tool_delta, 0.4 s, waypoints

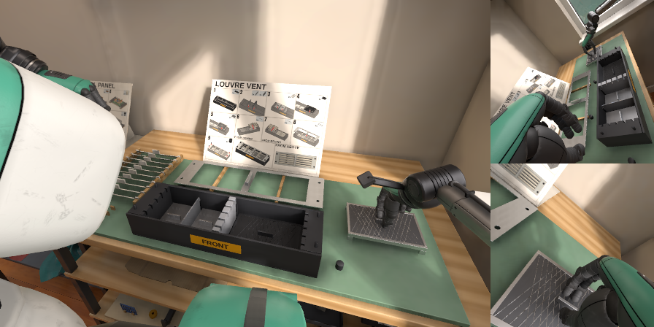R 334 450 468, 2 100 5, 28 -5 96, 14, tips 15 32 125, 24 61 126, 7 61 125, -10 40 66, -22 39 60. L -347 233 542, 20 98 2, -97 20 -13, 14, tips 15 -32 124, 24 -61 126, 7 -61 125, -10 -40 66, -21 -39 59. Base. Camera 499, -1 52 85, 100 1 0

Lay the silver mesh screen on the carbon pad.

R500500501500500500489t500506500i500493500m500495500r500500500l501501499 L500500500500500500501t500500500i500500500m500500500r500499499l500500500 B500500500
